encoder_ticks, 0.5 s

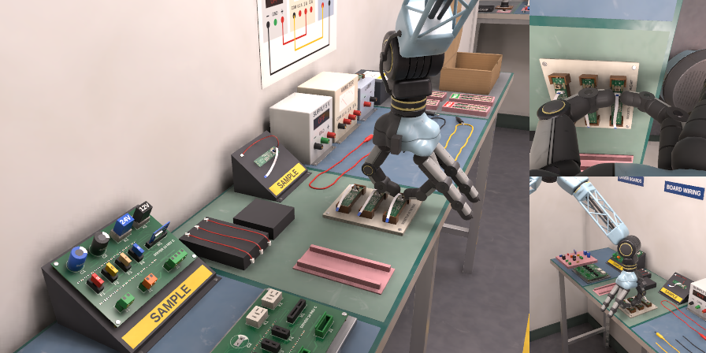R joints -11 57 -41 99 -131 -41 -54, 724 -226 31, 2 -8 -100, -100 -1 -2, 6, tips 0 -16 158, 30 125 157, 0 14 160, -30 125 157. Torso joints 581. Camera 477 637 507, 49 -75 -44, -85 -52 -5
1918,2698,1582,3170,557,1585,1432,6,0,-16,158,30,125,157,0,14,160,-30,125,157,581

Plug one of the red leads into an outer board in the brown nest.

1860,2720,1517,3094,565,1433,1710,6,0,-16,158,30,124,158,0,13,160,-30,125,157,581
